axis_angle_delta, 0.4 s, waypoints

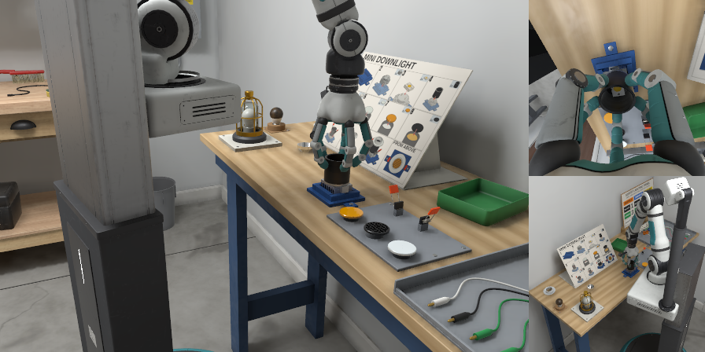R 343 -208 85, 0 1 -100, 20 -98 -1, 53, tips 0 -33 147, 32 -11 147, 21 28 147, -21 29 146, -33 -11 147. Base. Camera -349 -864 405, 56 75 -36, 80 -60 0

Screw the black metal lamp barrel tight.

position: 0.1 0.0 0.0; rotation: 0.00 0.00 -1.00 32.6; gripper: 3.6; thumb: 0.0 1.0 -0.4; index: -1.3 0.5 -0.5; middle: -0.7 -0.9 -0.4; ring: 0.7 -1.0 -0.4; little: 1.2 0.4 -0.5
base: 0.0 0.0 0.0
